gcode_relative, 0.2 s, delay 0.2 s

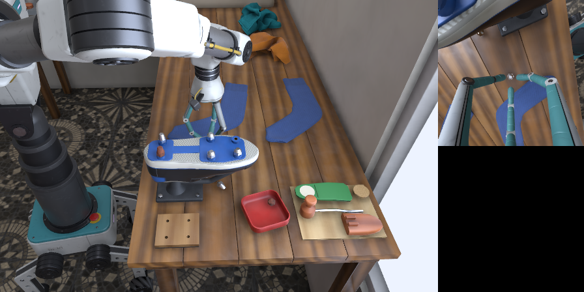R 509 -159 57, 0 0 -100, -48 88 0, 29, tips 0 -21 200, 18 11 200, -18 10 199. Base. Camera 386 -862 710, 16 70 -70, 98 -20 1

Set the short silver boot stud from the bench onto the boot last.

G91 G1 X-0.3 Y0.1 Z-12.6 A0.0 B0.0 C0.0 S29.4
